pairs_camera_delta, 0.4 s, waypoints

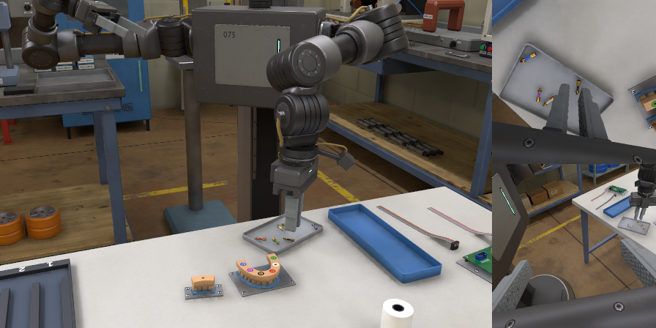R -271 -315 1179, 89 46 -2, -15 26 -95, 110. L 87 109 920, -4 94 35, -42 30 -86, 13. Camera 480, 0 -93 -37

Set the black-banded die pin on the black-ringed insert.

R: position x=+0 y=+0 z=+0 rotation rx=+0.0 ry=+0.0 rz=-0.1 | L: position x=-2 y=+3 z=-5 rotation rx=+1.3 ry=+0.7 rz=-2.0
